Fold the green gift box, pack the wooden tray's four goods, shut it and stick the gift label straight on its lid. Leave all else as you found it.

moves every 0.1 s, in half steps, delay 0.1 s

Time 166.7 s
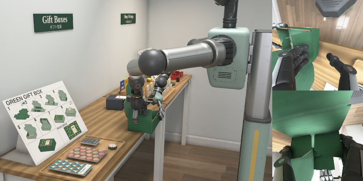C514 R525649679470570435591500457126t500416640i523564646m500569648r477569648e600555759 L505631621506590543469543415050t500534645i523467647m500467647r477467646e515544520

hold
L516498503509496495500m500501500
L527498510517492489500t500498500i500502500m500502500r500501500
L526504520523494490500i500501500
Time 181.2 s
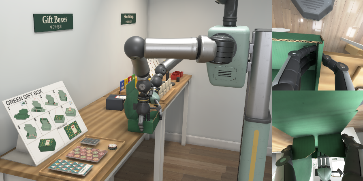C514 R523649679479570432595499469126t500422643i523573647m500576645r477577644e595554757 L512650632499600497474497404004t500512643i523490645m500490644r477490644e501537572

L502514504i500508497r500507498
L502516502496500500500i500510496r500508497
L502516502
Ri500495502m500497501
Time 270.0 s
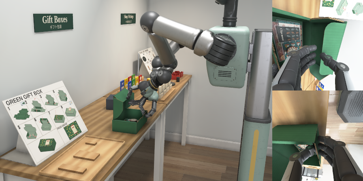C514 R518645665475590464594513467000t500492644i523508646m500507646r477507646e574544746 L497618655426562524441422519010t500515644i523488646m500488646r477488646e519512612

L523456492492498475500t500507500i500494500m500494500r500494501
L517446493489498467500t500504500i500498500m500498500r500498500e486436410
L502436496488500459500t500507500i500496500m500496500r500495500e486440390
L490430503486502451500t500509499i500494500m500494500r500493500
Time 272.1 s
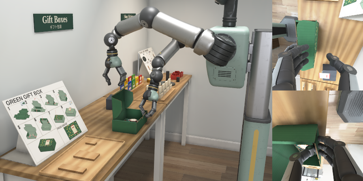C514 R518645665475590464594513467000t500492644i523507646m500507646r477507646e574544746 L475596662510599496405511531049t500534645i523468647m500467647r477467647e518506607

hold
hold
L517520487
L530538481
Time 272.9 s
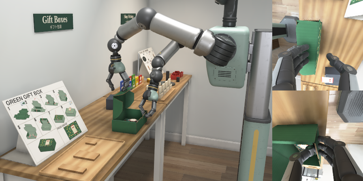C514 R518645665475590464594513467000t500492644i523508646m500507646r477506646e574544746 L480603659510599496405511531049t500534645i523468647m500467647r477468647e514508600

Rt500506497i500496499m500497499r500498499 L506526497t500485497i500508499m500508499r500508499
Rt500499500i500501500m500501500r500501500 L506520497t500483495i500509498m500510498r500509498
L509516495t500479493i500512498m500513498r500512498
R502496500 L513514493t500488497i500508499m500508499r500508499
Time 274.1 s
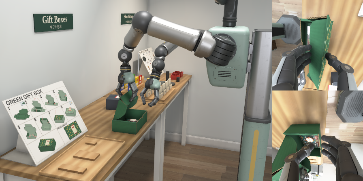C514 R521629675475590464593513467021t500480644i523520646m500519647r477519646e584534753 L492616655505600498405505531039t500532647i523474648m500475647r477474648e509511590

R502482562511502513500t500497500i500502500m500503500r500503500e542484520 L535536487508500525500t500500499e495504486
R477492574522504526500 L527536488506500521500i500497499m500498499r500498499e498508502
R467498579527504533500 L521538492506500521500t500498498i500498499m500498500
R465500581529504533500 L519540492506500521500t500499498i500498499m500498500r500498499
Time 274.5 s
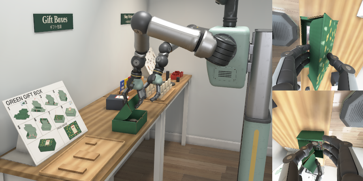C514 R522625689465589472591525467028t500477644i523522646m500522647r477522646e595531759 L499623653486599504406486531046t500535646i523471647m500471647r477471648e508512587

R464500583529504533500 L517536491506500519500t500498498
R465500581529506533500 L515532493507500517500t500499499i500498499m500498499r500499499
R467502579529506535500 L510530495505500516500i500500499m500501499r500501499
R467504581527504535500 L507526495503500512500t500496500i500504499m500505499r500504499
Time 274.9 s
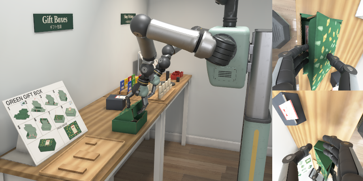C514 R513626707444582491581552473029t500476644i523523646m500523647r477523646e604535762 L502630652472596509409470530050t500535644i523467647m500467647r477467647e507515588

R465506581527504533500e531524509 L502518496t500495500i500506500m500507499r500506499
R465508575527504533500e524526506 L500510496498500496500t500496500i500504500m500505500r500504500
R473512560524504528500e518540502 L505508494496500482500t500499500i500501500m500501500r500501500
R482518543516504522500e514540501 L511506493491500469500i500499500m500499500r500499500
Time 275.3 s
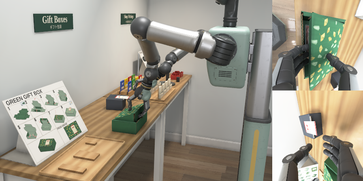C514 R505627726425566509564575484029t500476644i523523646m500523647r477523646e612540764 L503633652467594510411466529047t500534644i523469647m500469647r477469646e507518590

R490512521509502513500e504530498 L513504493487500463500t500501500i500498500m500498500r500498500
L510504495487500461500
L510506495489500465500t500498500i500499500m500499500r500499500
L509506495492500473500
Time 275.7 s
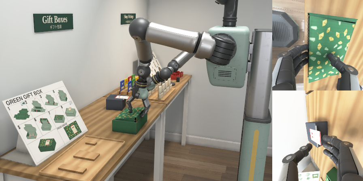C514 R502630733420558515557582489030t500476644i523523646m500523647r477523646e614546764 L506634651491600503405491531053t500537645i523467647m500467647r477467647e506519588

L507508495494500481500
L507510495495500488500m500499500r500499500
hold
L502500496t500497499
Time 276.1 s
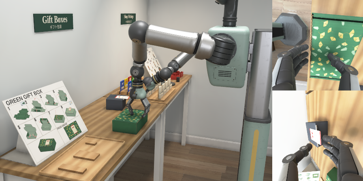C514 R503629732419557515556582489030t500476644i523523646m500523647r477523646e614546764 L507636651505600498405506531053t500537645i523466647m500466647r477466647e506522589

L502480496500500498500
L499458494500504498500t500499500i500498500m500498500r500498500
L486440475500526500500t500506501i500494500m500494500r500494500
L474434451502550500500t500510501i500491500m500491500r500491500e510436461
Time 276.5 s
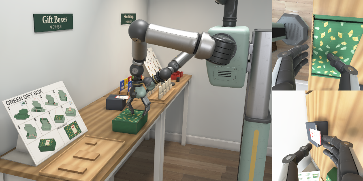C514 R502630732420557515556582489030t500476644i523523646m500523647r477523646e614546764 L507632650507600498405507532052t500535644i523466647m500466647r477465647e506520588

L462446430502560500500t500513501i500489500m500489500r500489500e509442447
L455466418502562502500t500513500i500488500m500488500r500488500e500474432
L452482413502562502500t500513500i500488500m500488500r500488500e493500423
L450490413502562500500t500513500i500488500m500488500r500488500e493510421
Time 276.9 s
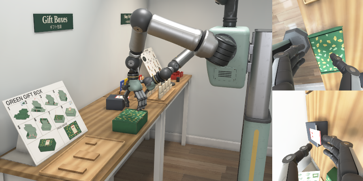C514 R503629732419557515556582489030t500476644i523523646m500523647r477523646e614547764 L499621637504600497426505567074t500546645i523455647m500454647r477454647e507509575

L450496411502564500500t500514500i500488500m500488500r500488500e495516419
L450498411502564502500t500513500i500488500m500488500r500489500e499520420
L452498413502562502500t500513500i500488500m500489500r500489500e503522424
L451500415502562502500t500513500i500488500m500489500r500489500e505528426
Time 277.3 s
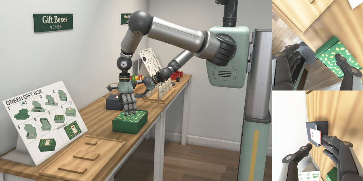C514 R502629732419557515556582489030t500476644i523523646m500523647r477523646e614546764 L487620618502600497465503593104t500561645i523440647m500440647r477440647e506512557

L460502428502552502500t500507500m500492499r500491499
L471504445502538502500t500506500r500495500
L485500471500520502500
Lt500502500
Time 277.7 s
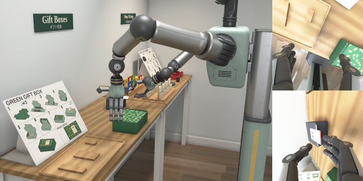C514 R502629732419557515556582489030t500476644i523523646m500523647r477523646e614546764 L478620603500600499502501600126t500572645i523428647m500429647r477428647e508515543

hold
L502498500500500500500
hold
hold
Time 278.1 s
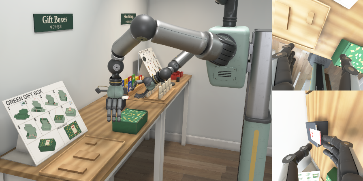C514 R502629732419557515556582489030t500476644i523523646m500523647r477523646e614546764 L477620602499600498505502600126t500574645i523428647m500428646r477427647e508515543

hold
hold
R504498500 L502498500
hold
hold
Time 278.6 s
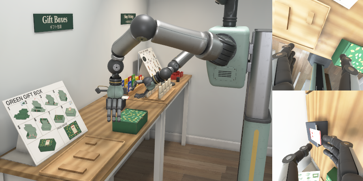C514 R503629732419557515556582489030t500476644i523523646m500523647r477523646e614546764 L477620602499600498505502600126t500574645i523428647m500428646r477428647e508515543

hold
R488514501
R472530503
R463534505500498500500
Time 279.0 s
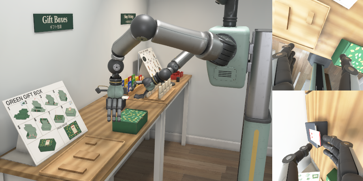C514 R501632733420557515556582489030t500476644i523523646m500523647r477523646e613547764 L477620602499600498505502600126t500574645i523428647m500428646r477428647e508515543

R461526507
R467518505
R474510504
R488502503
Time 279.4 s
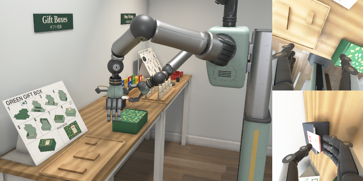C514 R493638734419557514556582490030t500476644i523523646m500523647r477523646e605550761 L477620602499600498505502600126t500574645i523428647m500428646r477428647e508515543

R498498500
hold
Rt500501500i500499500m500498500r500499500
Rt500504500i500496500m500495500r500496500
hold
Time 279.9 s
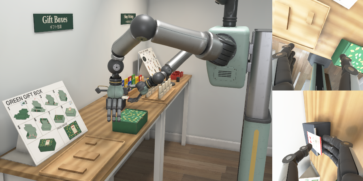C514 R492638734419557514556582490029t500476644i523522646m500522647r477523646e603551761 L477620602499600498505502600126t500574645i523428647m500428646r477428647e508515543

Rt500504500i500496500m500495500r500496500
Rt500504500i500496500m500495500r500496500
Rt500504500i500496500m500495500r500496500
Rt500504500i500496500m500495500r500496500
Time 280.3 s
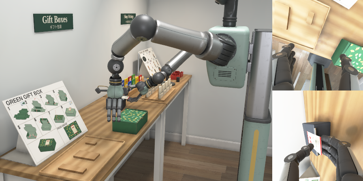C514 R492638734419557514556582490018t500481644i523518646m500516647r477518646e603551761 L477620602499600498505502600126t500574645i523428647m500428646r477428647e508515543

Rt500504500i500496500m500495500r500496500
Rt500504500i500496500m500495500r500496500
Rt500504501i500496501m500495500r500496501
Rt500504501i500496501m500495500r500496501
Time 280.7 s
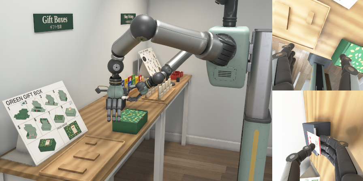C514 R492638734419557514556582490008t500485644i523513646m500511647r477513646e603551761 L477620602499600498505502600126t500574645i523428647m500428646r477428647e508515543

Rt500504500i500495500m500495500r500495500
Rt500505500i500494500m500495500r500494500
Rt500505500i500494500r500494500
Rt500505500r500495500
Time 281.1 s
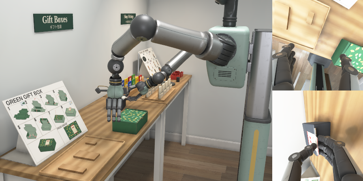C514 R492638734419557514556582490000t500489645i523508647m500506647r477508647e603551761 L477620602499600498505502600126t500574645i523428647m500428646r477428647e508515543

Rt500502499i500499499m500497499r500499499
Rt500505497i500498498m500495497r500498498
Rt500509494i500497497m500492496r500497497
Rt500509495i500497498r500497498
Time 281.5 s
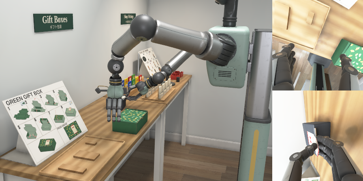C514 R492638734419557514556582490000t500491645i523504646m500506647r477504646e603551761 L477620602499600498505502600126t500574645i523428647m500428646r477428647e508515543

R502500498t500509496i500497499m500492497r500497499
hold
hold
R502496498m500490496
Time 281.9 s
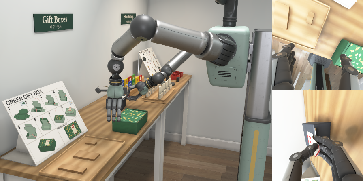C514 R491638734419557514556582490000t500493644i523501644m500506647r477501644e603551761 L477620602499600498505502600126t500574645i523428647m500428646r477428647e508515543

R502488498t500507497
R502478498
R502466498500500498500
R498456500500500496500e500470504
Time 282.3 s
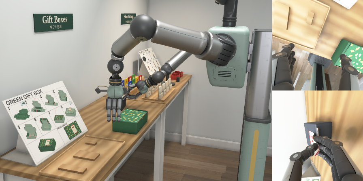C514 R492635734420558514557582490000t500493644i523501644m500506647r477501644e604550761 L477620602499600498505502600126t500574645i523428647m500428646r477428647e508515543

R492446501499500492500
R490442503497500488500
R490436501497500486500 L500498500
R495436493499500486500
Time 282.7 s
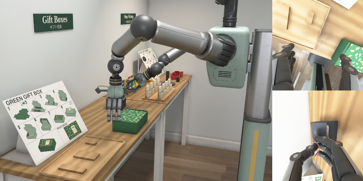C514 R490624735424563513562578489000t500493644i523501644m500506647r477501644e604543762 L477620602499600498505502600126t500574645i523428647m500428646r477428647e508515543

R504452456499502492500
R511468419498504496500m500489495
R515482399500504496500e438488478
R513486397500506498500e427484467
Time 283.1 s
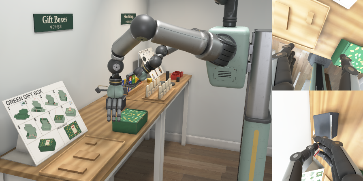C514 R491615723427567514566574487000t500494644i523501644m500507648r477501644e600537761 L477620602499600498505502600126t500574645i523428647m500428646r477428647e508515543

R513492399500506498500
R513494399500504498500
R515498399500506498500t500505498i500499500m500488494
R515500397e400500429
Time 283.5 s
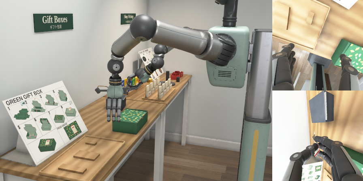C514 R493613702429568517567573485000t500494644i523501644m500507648r477501644e583535753 L477620602499600498505502600126t500574645i523428647m500428646r477428647e508515543

R515502397500506498500e397498412
R513504399498506498500e401482399
R515508397498506498500e403462377
R515512401500506498500e414446360
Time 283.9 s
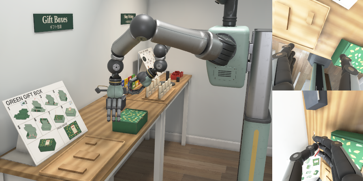C514 R496615679430569518567572482000t500493644i523500644m500506647r477501644e562533734 L477620602499600498505502600126t500574645i523428647m500428646r477428647e508515543

R515514401500506498500e429442349
R516520407500506498500e449454353
R515526425498504498500e469472381
R511526449498504498500e482490412
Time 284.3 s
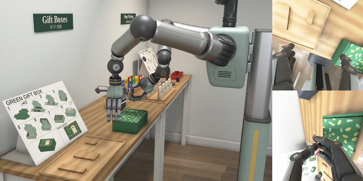C514 R499619658432570521567571480000t500493644i523500644m500506647r477501644e546522703 L477620602499600498505502600126t500574645i523428647m500428646r477428647e508515543

R506516476e493498461
hold
hold
Rt500505498m500487494
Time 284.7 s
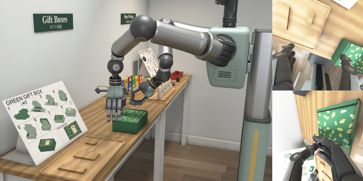C514 R499622654433571522567571478000t500493644i523500644m500506647r477501644e544520691 L477620602499600498505502600126t500574645i523428647m500428646r477428647e508515543

hold
hold
R508518499e497502488 L508502521
R512538499e494514479 L512506543
